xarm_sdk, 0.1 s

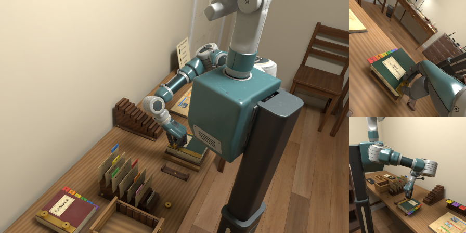R 306 -76 80, 0 -1 -100, -80 -60 0, 14, tips 16 31 124, 24 60 125, 6 59 125, -10 41 58, -21 40 53. Base. Camera -325 664 955, 53 -60 -60, -70 -71 9
arm.set_servo_cartesian([305.5, -76.2, 80.0, 179.8, -0.6, -52.9])
arm.set_gripper_position(120)
arm.move_thumb(15.5, 30.8, 124.0)
arm.move_index(23.9, 59.7, 125.1)
arm.move_middle(6.3, 58.9, 125.1)
arm.move_ring(-9.5, 40.6, 57.6)
arm.move_little(-21.4, 40.4, 52.5)
base.move(0.0, 0.0, 0.0)

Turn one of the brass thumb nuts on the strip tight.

arm.set_servo_cartesian([303.4, -75.9, 79.2, 180.1, -0.5, -83.7])
arm.set_gripper_position(0)
arm.move_thumb(16.0, 43.2, 120.2)
arm.move_index(22.7, 53.8, 123.2)
arm.move_middle(5.7, 52.7, 122.5)
arm.move_ring(-9.5, 41.0, 57.1)
arm.move_little(-21.2, 40.6, 51.8)
base.move(-0.1, -0.1, 0.0)
